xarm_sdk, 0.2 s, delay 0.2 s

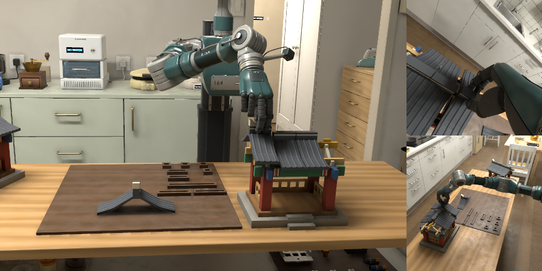R 731 -8 228, 0 0 -100, 100 1 0, 13, tips 15 34 124, 24 62 125, 6 62 125, -10 42 56, -22 42 51. Base. Camera 1783 -277 480, -96 12 -25, 11 99 3
arm.set_servo_cartesian([730.6, -8.3, 228.4, 179.9, -0.1, 90.5])
arm.set_gripper_position(117)
arm.move_thumb(15.1, 33.9, 124.3)
arm.move_index(24.0, 62.2, 125.1)
arm.move_middle(6.1, 62.0, 125.2)
arm.move_ring(-10.3, 42.4, 55.9)
arm.move_little(-21.8, 41.7, 50.8)
base.move(0.0, 0.0, 0.0)

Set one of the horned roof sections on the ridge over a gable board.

arm.set_servo_cartesian([730.5, -6.8, 227.7, 179.8, 0.0, 90.5])
arm.set_gripper_position(2)
arm.move_thumb(16.5, 48.1, 119.6)
arm.move_index(23.1, 55.9, 123.4)
arm.move_middle(6.1, 55.4, 123.1)
arm.move_ring(-10.5, 42.6, 55.7)
arm.move_little(-21.1, 40.8, 51.3)
base.move(0.0, -0.1, 0.0)
